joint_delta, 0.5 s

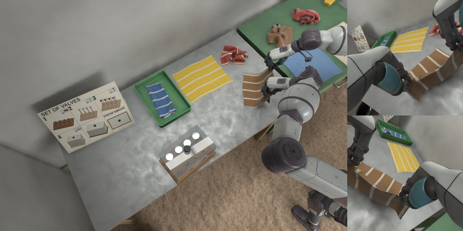R joints 131 34 -93 82 93 -51 4, 904 -45 124, 2 3 -100, 71 71 4, 0, tips 21 48 154, 31 63 155, 6 61 155. L joints 144 33 -107 108 65 -91 109, 789 93 125, 4 2 -100, -83 -56 -5, 0, tips 22 -46 153, 30 -64 155, 6 -60 152. Torso joints 289. Base. Camera 526 851 1268, 37 -20 -91, -58 -81 -6

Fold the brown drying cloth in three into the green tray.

R516505525485526491472500t504533486i498479490m501489494 L529482512487506469491500t503470487i498522490m500505497 T502 B500500500
